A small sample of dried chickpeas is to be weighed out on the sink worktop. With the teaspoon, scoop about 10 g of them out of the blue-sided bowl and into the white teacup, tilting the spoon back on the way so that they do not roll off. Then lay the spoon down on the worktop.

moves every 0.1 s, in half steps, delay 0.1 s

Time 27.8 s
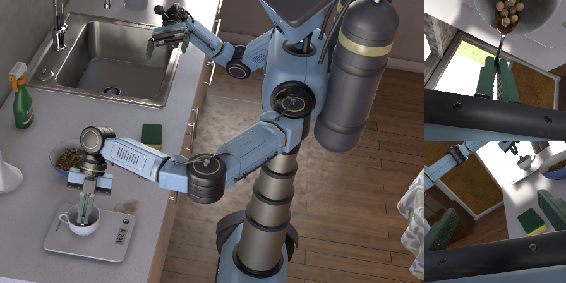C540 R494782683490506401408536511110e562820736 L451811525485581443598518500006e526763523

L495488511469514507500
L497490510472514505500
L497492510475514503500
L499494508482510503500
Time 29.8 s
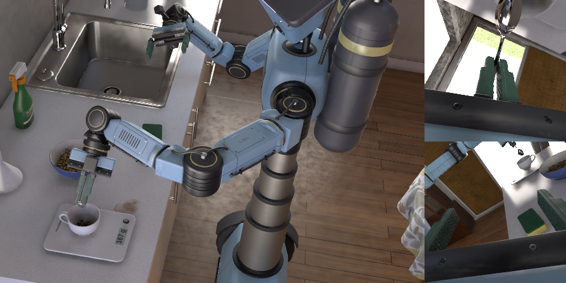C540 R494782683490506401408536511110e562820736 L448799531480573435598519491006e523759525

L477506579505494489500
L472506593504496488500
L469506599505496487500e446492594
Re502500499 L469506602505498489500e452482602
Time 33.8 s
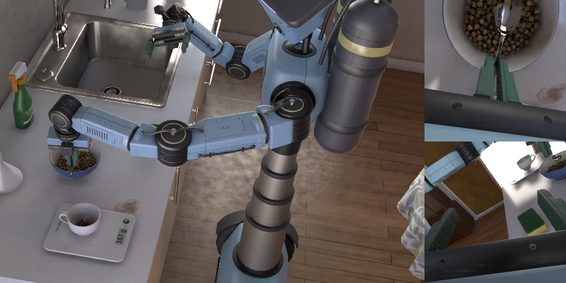C540 R494782683490506401408536511110e562820736 L434819588501598518600499498006e505768558

L500482497534500500500
L500482497532500500500
L499486498526500499500
L500492500514500500500
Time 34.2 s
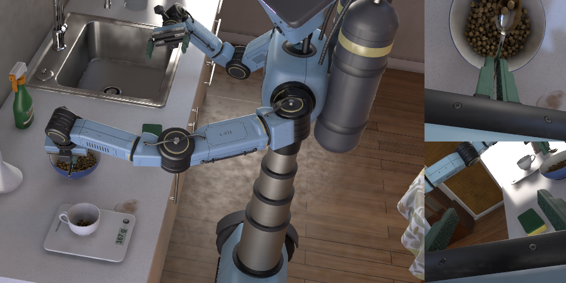C540 R494782683490506401408536511110e562820736 L434816587501591541600500498006e507770553

hold
hold
hold
hold
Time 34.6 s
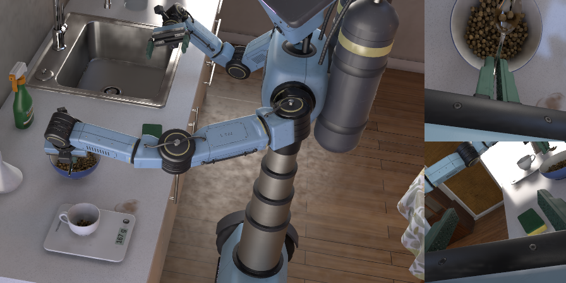C540 R494782683490506401408536511110e562820736 L434815587501589545600500498006e507770553

hold
hold
hold
hold
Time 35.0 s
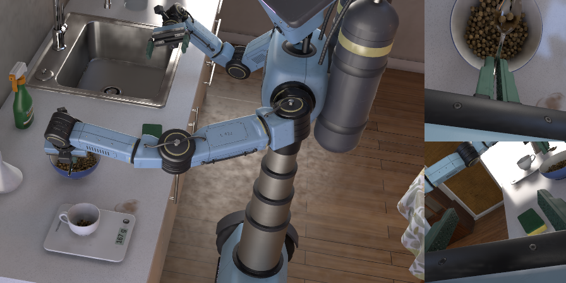C540 R494782683490506401408536511110e562820736 L434815587501590544600500498006e507770553

hold
L501496492
L505492479500498500500
L511490463500496500500
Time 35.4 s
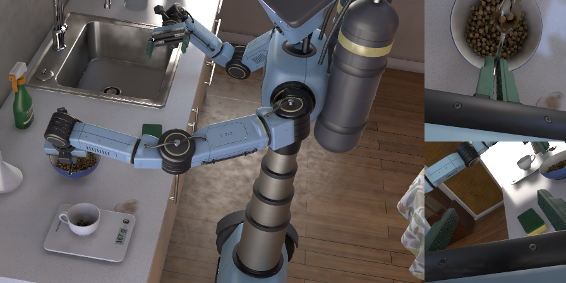C540 R494782683490506401408536511110e562820736 L434815586501590544600500498006e507770552

L515490448500494500500
L517490434500494500500
L521492422500492500500
L524494412500492500500
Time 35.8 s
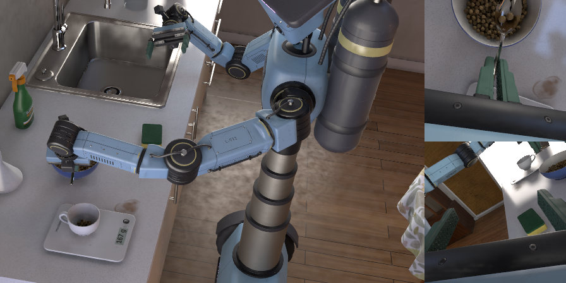C540 R494782683490506401408536511110e562820736 L437813574499590544600500502006e511770543

L525494407502492499500
L527496403500490500500
L529500402499490498500
L527504403499490498500
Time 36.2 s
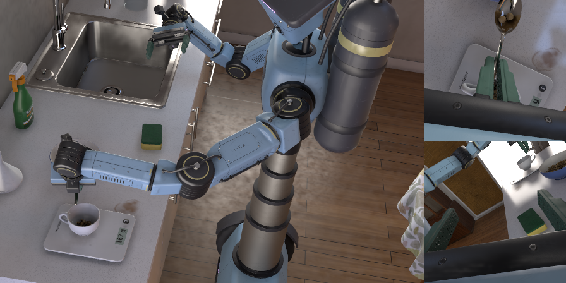C540 R494782683490506401408536511110e562820736 L442812556496590544600500509006e519770532

L525506407500492500500
L523508414498492501500
L523512421497492500500
L519514433497494500500
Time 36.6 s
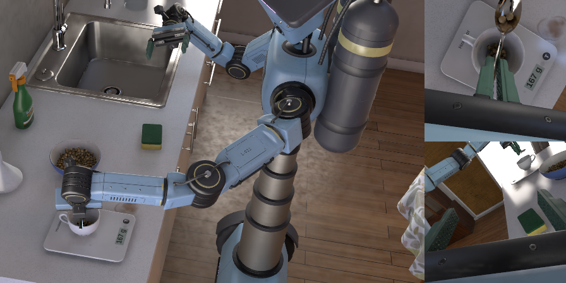C540 R494782683490506401408536511110e562820736 L448813534493590543599500516006e525769524

L515514445500494500500
L511514463500496500500
L507514478497498500500
L502512489489500498500
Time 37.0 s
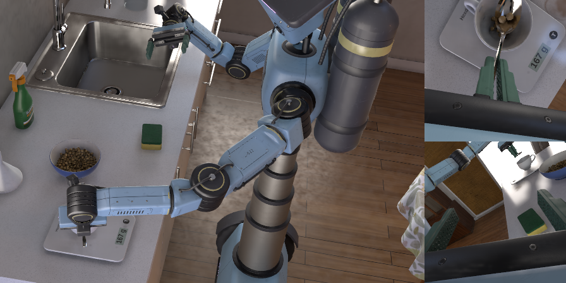C540 R494782683490506401408536511110e562820736 L451816524492590543598500519006e527769522

L500506493482500495500
L499500496475500496500
L501498494469500495500
L502496496464500494500
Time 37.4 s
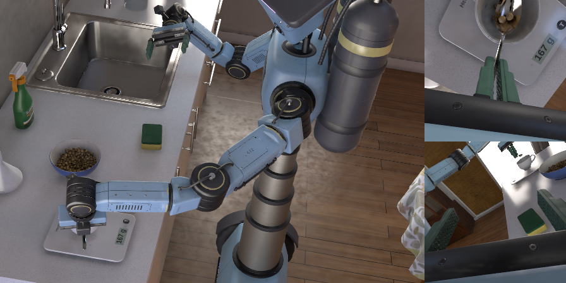C540 R494782683490506401408536511110e562820736 L452817522495596529598500519006e528769521

L500496497463500492500
L500494500464500494500
L500492500467500494500
L498490501467502499500
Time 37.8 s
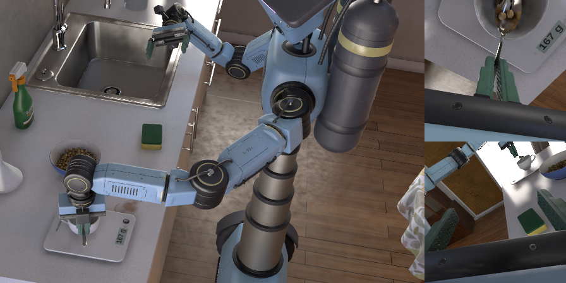C540 R494782683490506401408536511110e562820736 L452816522499600502598500520006e527767522

L498490504465504502500
L498492504465504505500
L498490504466506507500
L497490507466508507500
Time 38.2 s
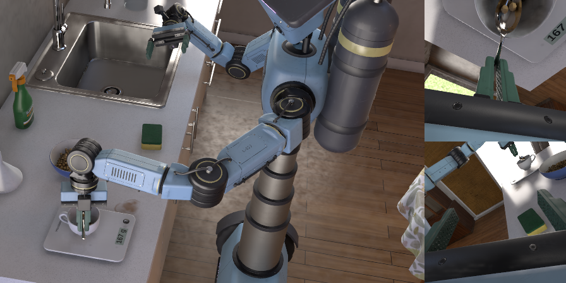C540 R494782683490506401408536511110e562820736 L451815522498598479598506517006e526766522

L497488507466508507500
L497488507469508507500
L499488508469510507500
L497488510466512507500
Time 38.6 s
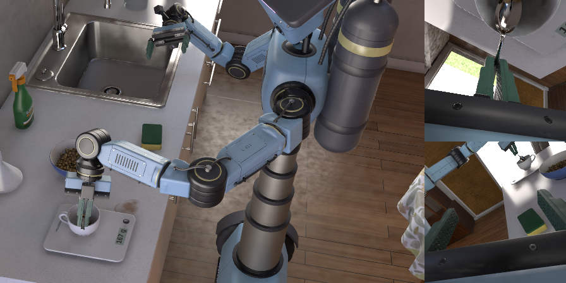C540 R494782683490506401408536511110e562820736 L451812524489588454598516507006e526766522

L495488511466514507500
L495488511467514506500
L495488511469516505500
L497490510472514505500
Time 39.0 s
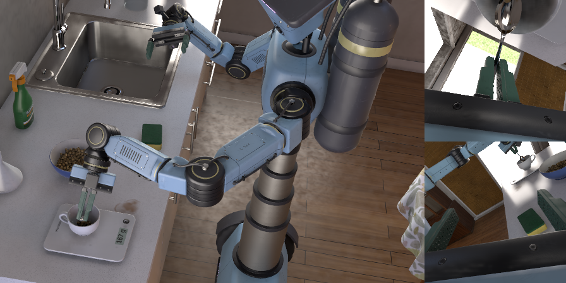C540 R494782683490506401408536511110e562820736 L450809526479573435598521493006e525766523

L497492510475514506500
L499494508481510504500
L499496506487508502500
hold
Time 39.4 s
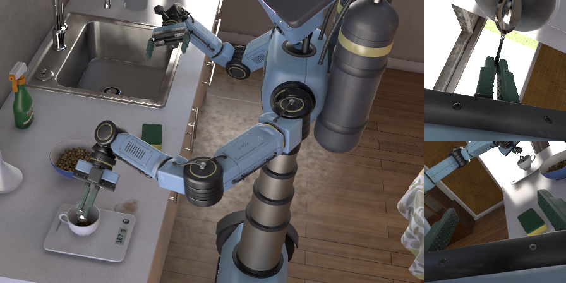C540 R494782683490506401408536511110e562820736 L450808528471561426596522480006e525766524

hold
hold
hold
hold
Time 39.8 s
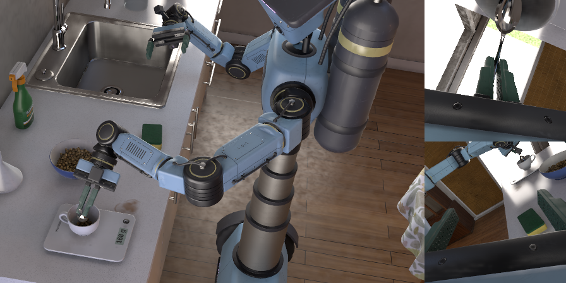C540 R494782683490506401408536511110e562820736 L449808528470560426595521478006e525767524

hold
L502478499506496498500
L504458499513492498500
L507454503520490498500
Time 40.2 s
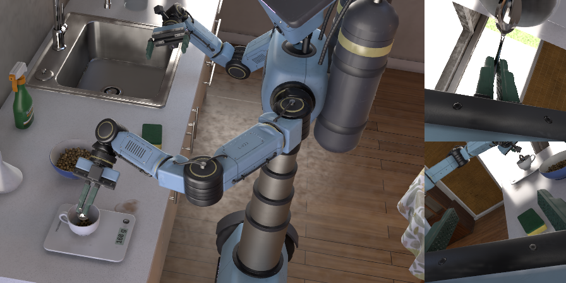C540 R494782683490506401408536511110e562820736 L450806528471561426596521480006e525766524

L509468509524488496500
L509488520525488494500
L512506535528490495500
L518514553530490494500
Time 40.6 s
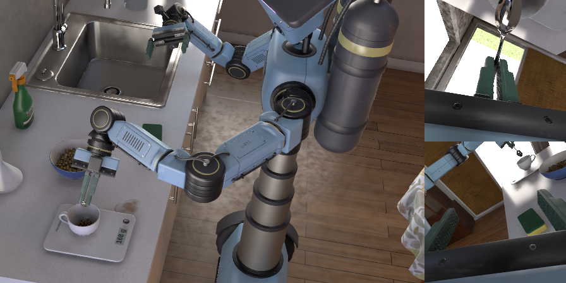C540 R494782683490506401408536511110e562820736 L452800531479575437598521493006e525763523

L522518570531490493500
L524520586533492492500
L524522598536494492500e488496514
L525522605538494491500e486488515
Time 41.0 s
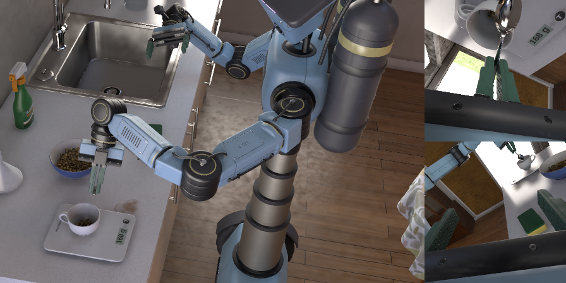C540 R494782683490506401408536511110e562820736 L456804547487589456599516503006e523764526

L525522609536496489500e484490519
L524522608535498490500e483508521
L522522604535498490500e487514519
L520524596533500492500e488520518
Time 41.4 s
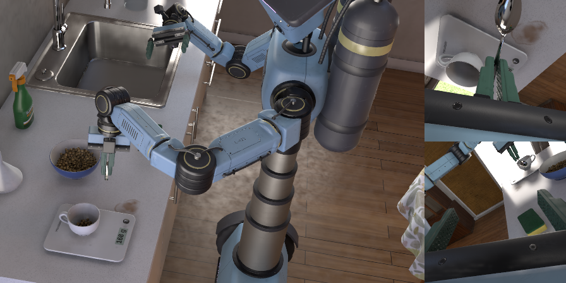C540 R494782683490506401408536511110e562820736 L462808570495598480599507509006e519763530

L518520585531502493500
L514520566528502495500
L510520549523500498500
L506534533520500501500
